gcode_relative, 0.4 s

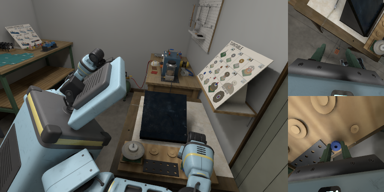R 553 -361 39, -1 0 -100, 36 -93 0, 30. L 484 272 280, 38 -19 -91, -42 -91 1, 65. Base. Camera 26 -569 756, 58 64 -51, 77 -63 8

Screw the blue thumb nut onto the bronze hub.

T1 G91 G1 X-20.3 Y32.7 Z32.2 A0.4 B0.1 C12.8 S21.7
